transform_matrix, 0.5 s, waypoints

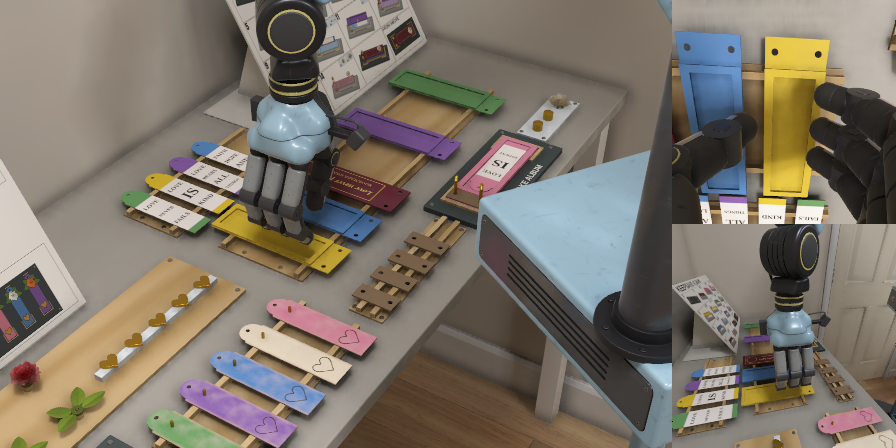R 467 316 64, -1 -1 -100, -54 84 -1, 42, tips 0 -34 176, 30 32 178, 0 32 178, -30 32 178. Camera -551 718 853, 73 -33 -60, -41 -91 -1
matrix: -0.841 -0.540 -0.006 0.467 -0.540 0.841 -0.012 0.316 0.012 -0.007 -1.000 0.064; gripper: 0.042; thumb: 0.000 -0.034 0.176; index: 0.030 0.032 0.178; middle: 0.000 0.032 0.178; ring: -0.030 0.032 0.178

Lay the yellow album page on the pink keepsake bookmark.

matrix: -0.840 -0.543 -0.006 0.468 -0.543 0.840 0.000 0.329 0.005 0.004 -1.000 0.054; gripper: 0.043; middle: 0.000 0.031 0.178
